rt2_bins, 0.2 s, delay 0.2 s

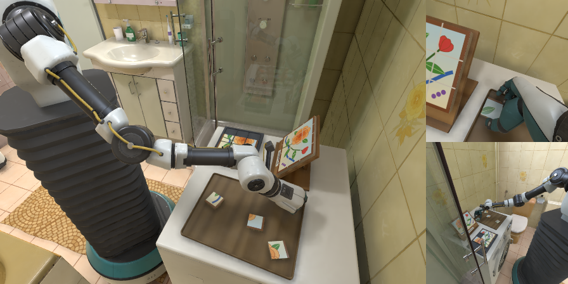R 513 -605 34, 31 25 -92, 64 -77 0, 38, tips 15 11 125, 15 83 125, 7 43 74, -10 40 66, -21 40 59. Base. Camera 108 -892 674, 34 67 -66, 88 -48 -4

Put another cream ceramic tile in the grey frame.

0 128 129 124 128 128 128 155 128 128 128 128 128 128 128 128 128 128 128 128 128 128 128 128 128 128
